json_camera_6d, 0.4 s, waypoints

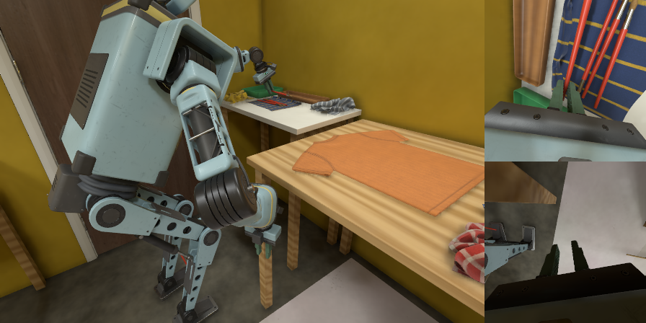R 73 310 862, 7 89 45, 85 19 -49, 24. L 157 -386 1375, 44 71 56, -74 63 -22, 10. Base. Camera 1127, -6 -89 -44
{"right": {"position": [0.073, 0.310, 0.862], "rotation": [0.522, -0.418, 0.744, 0.850, 0.188, -0.492], "gripper": 0.024}, "left": {"position": [0.157, -0.386, 1.375], "rotation": [0.509, 0.315, -0.801, -0.743, 0.631, -0.224], "gripper": 0.010}, "base": [0.000, 0.000, 0.000]}

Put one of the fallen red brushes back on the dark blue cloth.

{"right": {"position": [0.073, 0.310, 0.862], "rotation": [0.522, -0.417, 0.744, 0.850, 0.188, -0.492], "gripper": 0.024}, "left": {"position": [0.163, -0.366, 1.387], "rotation": [0.509, 0.315, -0.801, -0.742, 0.632, -0.223], "gripper": 0.007}, "base": [0.000, 0.000, 0.000]}
